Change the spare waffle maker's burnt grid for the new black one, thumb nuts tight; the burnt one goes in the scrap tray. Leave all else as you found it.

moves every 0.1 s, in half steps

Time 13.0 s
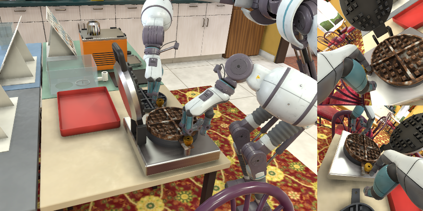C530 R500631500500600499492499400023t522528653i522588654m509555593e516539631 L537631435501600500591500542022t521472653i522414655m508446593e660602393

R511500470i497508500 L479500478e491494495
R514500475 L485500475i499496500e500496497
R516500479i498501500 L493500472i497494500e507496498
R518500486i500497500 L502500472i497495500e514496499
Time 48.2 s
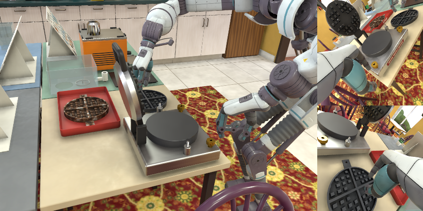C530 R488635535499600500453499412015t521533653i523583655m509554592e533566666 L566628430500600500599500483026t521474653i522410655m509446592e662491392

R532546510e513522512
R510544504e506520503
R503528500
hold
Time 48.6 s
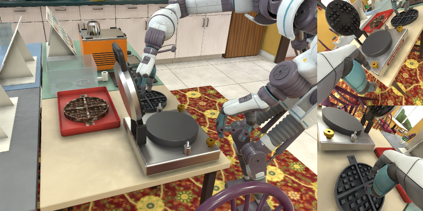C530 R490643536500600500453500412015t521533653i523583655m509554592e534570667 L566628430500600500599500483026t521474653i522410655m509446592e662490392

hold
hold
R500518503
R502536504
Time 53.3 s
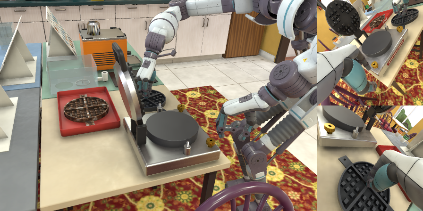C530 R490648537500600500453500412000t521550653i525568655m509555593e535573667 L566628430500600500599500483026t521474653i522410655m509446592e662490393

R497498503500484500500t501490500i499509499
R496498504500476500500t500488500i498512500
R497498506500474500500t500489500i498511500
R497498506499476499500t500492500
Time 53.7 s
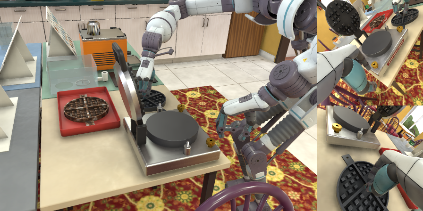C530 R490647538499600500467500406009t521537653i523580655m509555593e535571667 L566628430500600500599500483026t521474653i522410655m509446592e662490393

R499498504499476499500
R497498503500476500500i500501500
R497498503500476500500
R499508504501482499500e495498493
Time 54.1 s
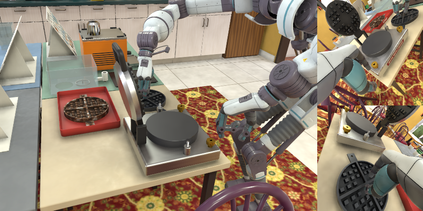C530 R489647538499600500484500401015t521533653i523583655m509555593e534571667 L566628430500600500599500483026t521474653i522410655m509446592e662490393

R500524503e497504494
R500528500e498512493
R500524500e501510499
R499512499
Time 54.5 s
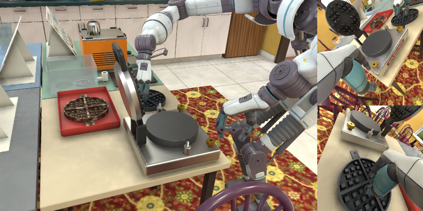C530 R489652539500600500487500401015t521533653i523583655m509555593e534572665 L566628430500600500599500483026t521474653i522410655m509446592e662490393

hold
hold
Rt500501500
Rt500504500i500497500
Rt500505500i500496500
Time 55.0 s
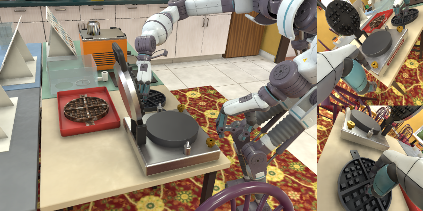C530 R489652538500600500487500401014t521534653i523582655m509555593e534572665 L566628430500600500599500483026t521474653i522410655m509446592e662490393

hold
Rt500504500i501495500
Rt500504500i501495500
hold
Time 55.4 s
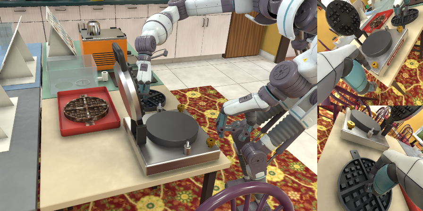C530 R489652538500600500487500401006t521539653i524577655m509555593e533572665 L566628430500600500599500483026t521474653i522410655m509446592e662490393

Rt500501500i500498500
Rt501509497i501490497m500500498
Rt502518494i503482493m500499496
Rt502522492i504477491
Ri504479492m500500496
Rt502521493i504478492m500500496
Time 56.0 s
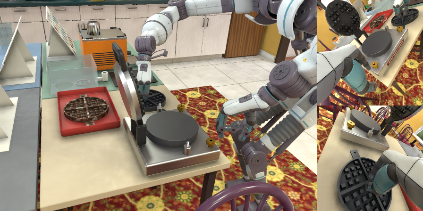C530 R489652538500600500487500401002t522542652i524575654m509554589e534572665 L566628430500600500599500483026t521474653i522410655m509446592e662490393

Rm500500496
Rm500500496
hold
Rm500500496
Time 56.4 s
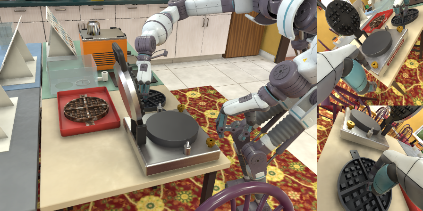C530 R489652539500600500487500401002t522542652i524575654m509554584e534572665 L566628430500600500599500483026t521474653i522410655m509446592e662490393

R501498501
Rm500500497
R500496500m500501498
R500494500
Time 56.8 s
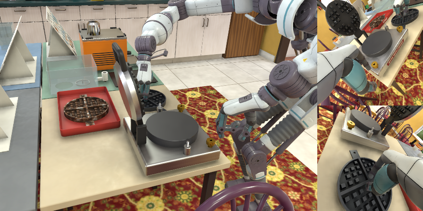C530 R489652539500600500487500401003t522542652i524575654m509555580e534572665 L566628430500600500599500483026t521474653i522410655m509446592e662490393

hold
R500490500
R499486499
R499484499
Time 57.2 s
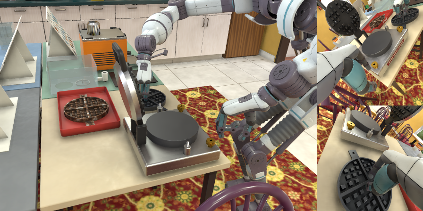C530 R489651539500600500487500401003t521542652i525575654m509555580e534572665 L566628430500600500599500483026t521474653i522410655m509446592e662490393

R501482499
R501478499
R500476500
R500482500
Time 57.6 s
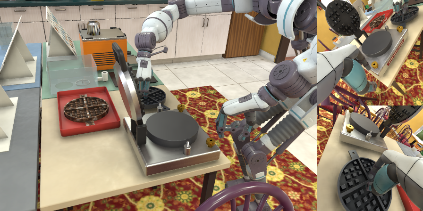C530 R489648538500600500487500401003t521542652i525575654m509555580e533571666 L566628430500600500599500483026t521474653i522410655m509446592e662490393

R501486501
hold
hold
hold
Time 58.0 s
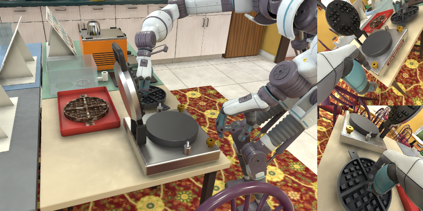C530 R489647539500600500487500401003t521542652i525575654m509555579e534570666 L566628430500600500599500483026t521474653i522410655m509446592e662490393

R500464500
R500432500t504521493i503479492m500501499e498468509
R499400499499504501500e496450510
R503392494500510500500e496448510
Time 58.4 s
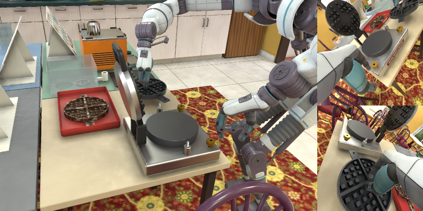C530 R489633539500600500485500401003t522542653i524575654m509556579e533565668 L566628430500600500599500483026t521474653i522410655m509446592e662490393

R510400468500514500500e485452489
R520424440501514499500e473462467
R529456412500514500500e462476441
R534482398500514500500e458492427
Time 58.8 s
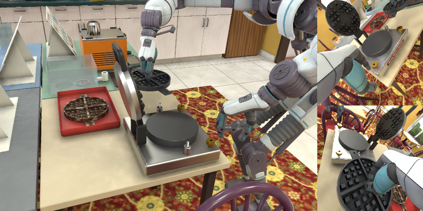C530 R493620528500600500476500403003t522542653i524575654m509556579e529557662 L566628430500600500599500483026t521474653i522410655m509446592e662490393

R538496391500514500500e456502414
R538496391500516500500e459504411
R538496391499516501500e462504405
R538496391499516501500e466508404
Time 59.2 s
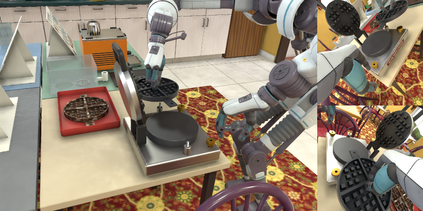C530 R501620503501600500464500407003t522542653i524575654m509556579e520558643 L566628430500600500599500483026t521474653i522410655m509446592e662490393

R536498392499514501500e470510399
R536496392499514501500e474510395
R538496391500514503500e478510391
R536496392500512503500e484510390
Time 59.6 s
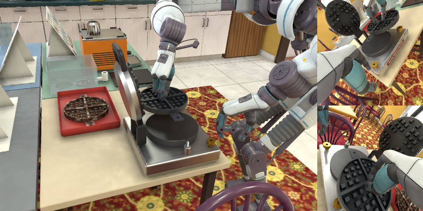C530 R508620483501600500456501410003t522542653i524575654m509556579e515560621 L566628430500600500599500483026t521474653i522410655m509446592e662490393

R534494398499508501500e490506396
R533496408e494502408
R528498422
R521502438
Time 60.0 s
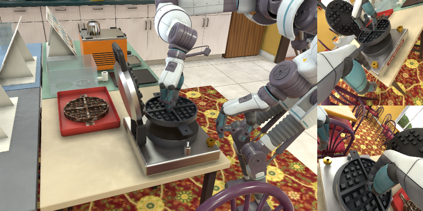C530 R515621462501600500453500412003t522542653i524575654m509556579e513561601 L566628430500600500599500483026t521474653i522410655m509446592e662490393

R514510461
R508516480
R503512494
hold
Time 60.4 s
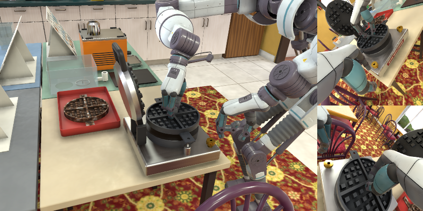C530 R516624458500600500453500412003t522542653i524575654m509556579e514564595 L566628430500600500599500483026t521474653i522410655m509446592e662490393

hold
hold
R500496500
R499498501
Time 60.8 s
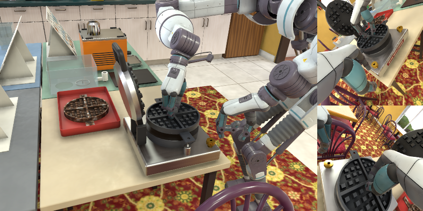C530 R516624458500600500453500412003t522542653i524575654m509556579e514564596 L566628430500600500599500483026t521474653i522410655m509446592e662490393

R499500501
R500500503499500501500
R501500501499502501500
R501504501
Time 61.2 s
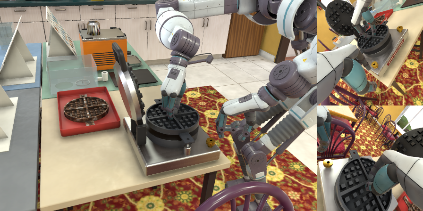C530 R516625458500600499452499412003t522542653i524575654m509556579e514565596 L566628430500600500599500483026t521474653i522410655m509446592e662490393

R500506500
R500508500e500502500
R500506500
R500506500
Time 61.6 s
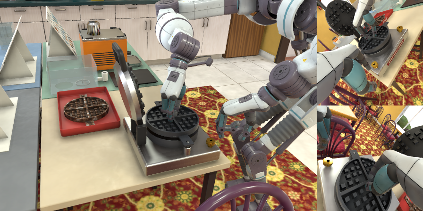C530 R516628458500600499452499412003t522542653i524575654m509556579e514566596 L566628430500600500599500483026t521474653i522410655m509446592e662490393

R500506500
R501508501
R501508501
R500508500
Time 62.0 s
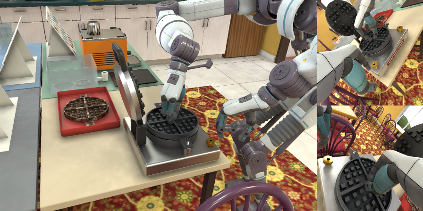C530 R516630458500600499452499412003t522542653i524575654m509556579e515568596 L566628430500600500599500483026t521474653i522410655m509446592e662490393

R501508499
R503508500
R500496500
hold
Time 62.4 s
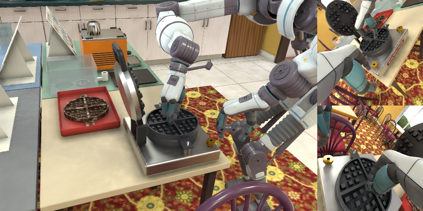C530 R516631458500600499452499412003t522542653i524575654m509556579e515569596 L566628430500600500599500483026t521474653i522410655m509446592e662490393

R500496500
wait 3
Rt504520493i503480493
R500502500t502510497i502490497 L494500503
Rt500499500i501500500 L489502506
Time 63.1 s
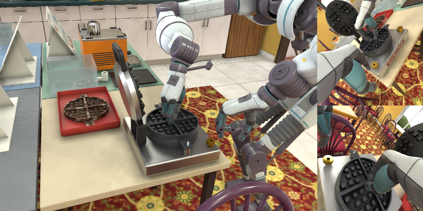C530 R516631458500600499452499412004t522542653i524575654m509556579e515569596 L565628430500600500599500483026t521474653i522410655m509446592e662490392

Ri500501500 L485504508
R500500500t500499500 L483504506
R501498501i499501500 L481504509
R501490501t500499500i500501500 L479504511
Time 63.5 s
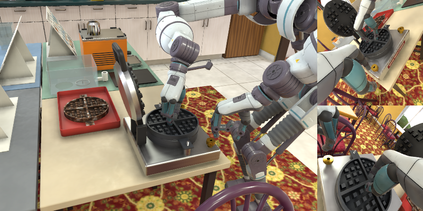C530 R516631458500600499452499412007t522540653i524578655m509556579e515569596 L561629432500600500599500483026t521474653i522410655m509446592e658492391

R502468504t500497500i499503500 L479504511
R503446514t500498500i500501499 L481504509
R515452546500504500500t500495500i499504500m500499503e495474541 L481504509
R526472581500510500500t500492500i499507500m500498508e498484571 L482502511
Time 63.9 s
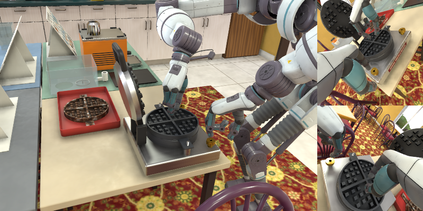C530 R518622464499600499450499413011t522536653i523581654m509555580e514565600 L557630434500600500599500483026t521474653i522410655m509446592e654495389

R530490603501514499500t500489500i499510500m500498509e501494591 L483502509
R532498610501514499500i499508500m500499509e507500593 L485502508
R533502606501514499500m499500506e511504589 L485502508
R531506596501512499500t500498500m499501505e514504583 L486502506
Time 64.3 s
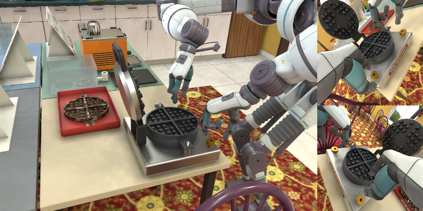C530 R524621483499600498443498418024t521527653i522590654m509554590e515565619 L554630435500600500599500483026t521474653i522410655m509446592e651497388

R525522574503512497500e513512563 L487502505
R515538552504510498500 L489502503
R510548525503508500500m500500501 L490504505
R502542507 L492504503
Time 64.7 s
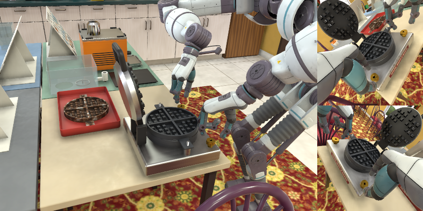C530 R528629495499600499437499423026t521526653i522590655m508554593e518569629 L552631437500600500599500483026t521474653i522409655m509446592e649499387

R500526500501502499500
R500510500
hold
hold
